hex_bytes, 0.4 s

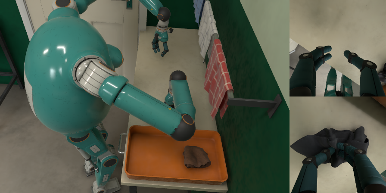R 173 957 803, -1 100 1, -90 -1 -44, 3, tips 0 -15 144, 12 4 146, -12 5 147. L 125 860 1174, 1 100 -1, 60 -1 -80, 31, tips 0 24 145, 12 -23 146, -12 -24 147. Base. Camera 1760, 3 72 69, 100 -4 0

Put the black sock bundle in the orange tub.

8048007A1800800800FFF800800800800800800800800800800800800800800800C1F800800800800800800800800800800800800
